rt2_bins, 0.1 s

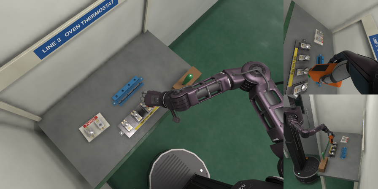R 541 -94 1056, 19 -31 -93, 72 69 -8, 36, tips 19 13 107, 20 62 106, 2 60 104, -11 58 104, -24 79 90. Base. Camera 450 136 1824, 18 -27 -95, -72 -69 6

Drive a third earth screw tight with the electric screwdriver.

0 128 128 128 128 128 128 190 128 128 128 128 128 128 128 128 128 128 128 128 128 128 128 128 128 128
